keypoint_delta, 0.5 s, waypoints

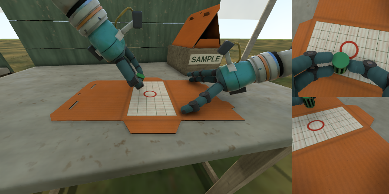R 119 140 268, -77 52 38, 41 -5 91, 126, tips 0 -102 126, 12 102 129, -12 102 129. L -17 104 260, 50 82 28, 21 19 -96, 19, tips 0 18 129, 12 -18 130, -12 -17 130. Base. Head 0 32. Camera 968, 0 52 85, 100 0 0

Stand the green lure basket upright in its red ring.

R500501500500499500500500500t500499499i500500500m500501498 L504521487546448542541459510t500497499i500503499m500502499 B500500500
